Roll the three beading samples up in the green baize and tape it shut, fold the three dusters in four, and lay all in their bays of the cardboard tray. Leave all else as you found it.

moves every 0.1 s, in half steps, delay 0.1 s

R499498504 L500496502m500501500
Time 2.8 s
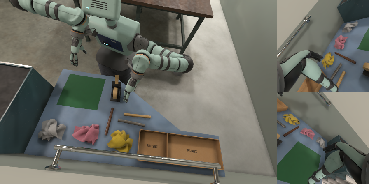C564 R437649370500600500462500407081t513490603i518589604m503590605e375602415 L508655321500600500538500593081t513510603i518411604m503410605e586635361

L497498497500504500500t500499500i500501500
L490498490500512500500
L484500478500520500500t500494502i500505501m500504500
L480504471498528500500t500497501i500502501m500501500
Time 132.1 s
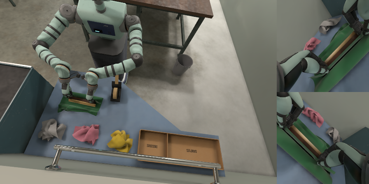C564 R409712338505600499483500401000t513534606i518543606m503541607e356677413 L445712331500600500519500598000t513466606i518457606m503459606e519658382

Rt501515495i498492497m501494497 Lt501481493i498513495m501508497
Rt501517493i498489496m501493496
Li499513495
hold
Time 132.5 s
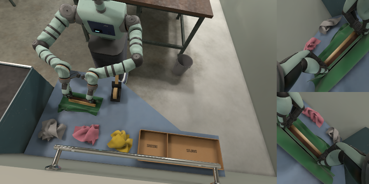C564 R409712338505600499483500401000t513535605i517543606m504540606e356677413 L445712331500600500519500598000t512464605i517457606m504460606e519658382

hold
hold
hold
hold
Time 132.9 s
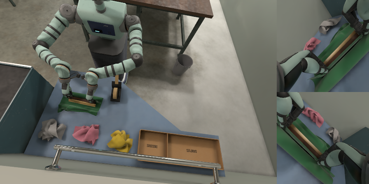C564 R409712338505600499483500401000t513535605i517542605m503540606e356677413 L445712331500600500519500598000t511464605i514457605m504461606e519658382

hold
R501490504 L501490504498500500500
R501482506498500502500 L503482507496500499500
R502474509494498501500 L504474511494498501500
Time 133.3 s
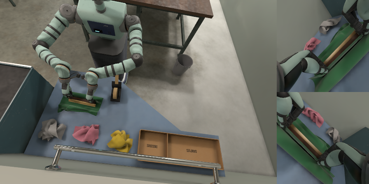C564 R409712338505600499483500401000t513535605i517542605m503540606e356676413 L445712331500600500518500598000t511464605i514457605m504461606e519658382

R502470511494498501500 L503470513494496501500
R501472515494498501500 L503472515494496501500
R502474517493498503500 L502474517494498501500
R502478517493498503500 L502478519494498501500
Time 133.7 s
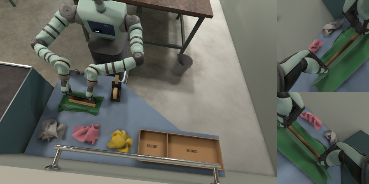C564 R409706340505600494484495401000t513535605i517542605m503540606e354675414 L445706333499600495516505599000t511465606i514458605m504461606e521655382

R502482517492498500500 L503482521491498502500
R501484521492498500500 L505484524491498502500e508490502
R503482523492498500500 L505484526492498500500
R504484528491498502500 L504484528492498500500
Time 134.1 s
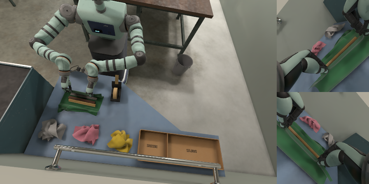C564 R409703344504599488486489402000t513535605i517542605m503540606e351674416 L446703337498599489515512598000t511465606i514458605m504461606e523653383

R504488530493498503500 L504488530494498501500
R504490530494498501500 L505488532494498501500
R504490530494498501500 L505490532492498500500
R503492525494498501500 L504494528494498501500
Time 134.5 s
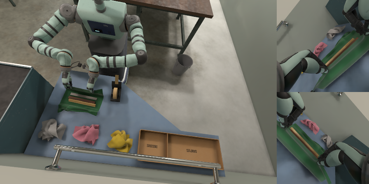C564 R410700350503598482487482402000t513535605i517541605m503540606e348674419 L446700343497598483513517598000t511465606i514458605m504461606e525651383

R502496519496500501500 L504496519496498499500
R502498511 L502496511
hold
L502498502
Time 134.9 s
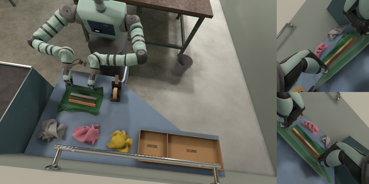C564 R411700353503598479488479403000t513535605i517541605m503540606e347675420 L447700347498598479512521597000t512465606i514458605m504461606e525651383

hold
hold
R500496492504500499500 L500496492504500501500
R498496481509500498500 L498496481510500500500
R498496473513500499500 L498498473515500499500
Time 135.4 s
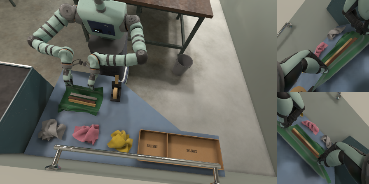C564 R411700352503598480488481403000t513535605i517541605m503540606e347675420 L447700347498598480512520597000t512465606i514458605m504461606e525651383

R497498467516500500500 L497498467517500498500
R498498465519500498500 L498498463517500498500
R496498464519500498500 L498500463519500498500
R495500466517500498500 L498502465519500498500
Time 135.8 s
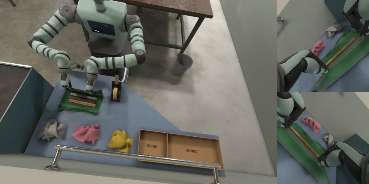C564 R410700345504600493488493401000t512535605i517541605m503540606e351672415 L446700339499600493512507599000t512465606i514458605m504461606e522651383

R495504466517500498500 L498502465516500500500
R495508466519500498500 L498506465516500500500
R495512466519500498500 L498512465517500498500
R497514467517500498500 L498516465517500498500
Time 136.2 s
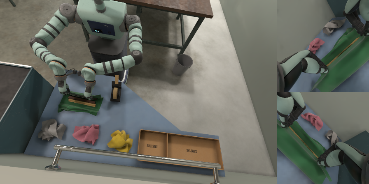C564 R409702338506599508488509401000t512535605i517541605m503540606e357670410 L445702331501600508512492599000t512465606i514457605m504461606e516652382

R497516469517500498500 L497516467517500498500
R496516470516500500500 L499516469517500498500
R496514472516500500500 L498514471517500498500
R497514475517500498500 L498514471517500498500
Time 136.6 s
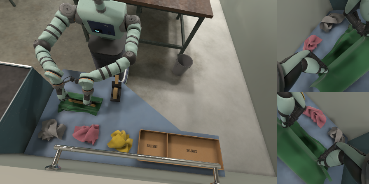C564 R408706330508597522488523403000t512535605i517541605m503540606e366669405 L444706324503597523512477597000t512464606i514457605m504461606e506655382

R497514475515500499500 L499512475515500499500
R497514479515500499500 L501510488509500498500
R499514487515500499500 L502504498504500499500e429500523
Le462500514
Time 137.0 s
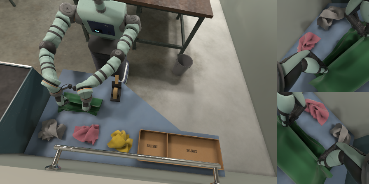C564 R407710324510593535489536407000t512535605i517541605m503540606e377666400 L443709318504594534512466593000t512465606i514457605m504461606e487656387

R502498502
hold
R501498506500500500500
L504498509
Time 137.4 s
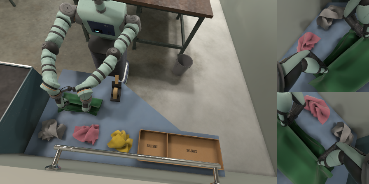C564 R407711324510592538489539409000t512535605i517541605m503540606e381665399 L443710317504594535512465593000t512465606i514457605m504461606e482655388

hold
hold
R501496506
hold
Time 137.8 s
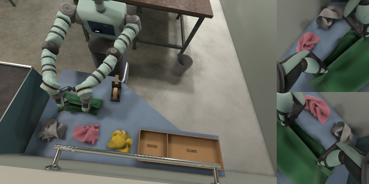C564 R407711324510592538489539409000t512535605i517541605m503540606e381665399 L443710317504594535512465593000t512465606i514457605m504461606e482655388

hold
hold
R499498504494500501500 L507498508494500499500
R501500506487500501500 L506502510488500499500
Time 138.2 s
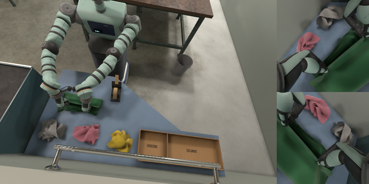C564 R407711324510592538489539408000t512535605i517541605m503540606e381665399 L443710317504594534512466593000t512465606i514457605m504461606e482655388

R501502506483500502500 L508508512483500502500
R500504508479500503500 L508510510481498504500
R500508508479500503500 L506514510485498503500
R498510508483500502500 L504514509489500502500
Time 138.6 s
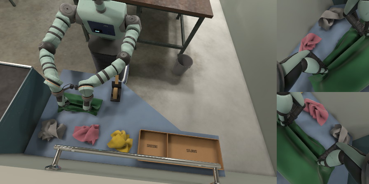C564 R407713324508597524488525404000t512535605i517541605m503540606e373669402 L443712318503598521511478597000t512465606i514457605m504461606e498658384

R498506508490500500500 L507510508
R500502508 L507502508
R502498511 L506498510
R499498512502500500500 L505498513502500500500
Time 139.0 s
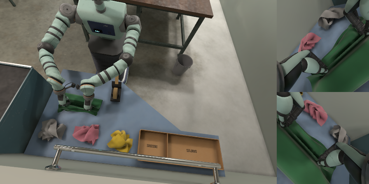C564 R407715325508598518488518402000t512535605i517541605m503540606e369672405 L444715319502598518511482598000t512465606i514457605m504461606e502659383

R499498512504500501500 L505498515504500499500
R499498514504500501500 L505498515504500499500
R500498516504500501500 L504496517504500499500
R500498516504500499500 L506496520
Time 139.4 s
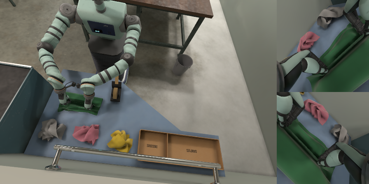C564 R407715328507598520488520403000t512535605i517541605m503540606e367673405 L444715322503598521511479597000t512465606i514457605m504461606e504659383

R500496518504500499500 L507498522504500501500
R501496521504500501500 L507498524
R500498516504500501500 L506496520502500498500
R499496512 L505498515502500498500
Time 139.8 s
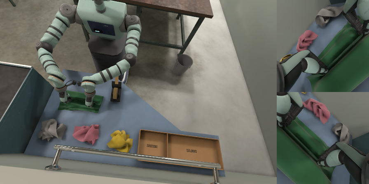C564 R408715331508597522488523403000t512535605i517541605m503540606e366673406 L445715326503597523512477597000t512465606i514457605m504461606e508659382

R498496508
hold
L503496503
hold
hold
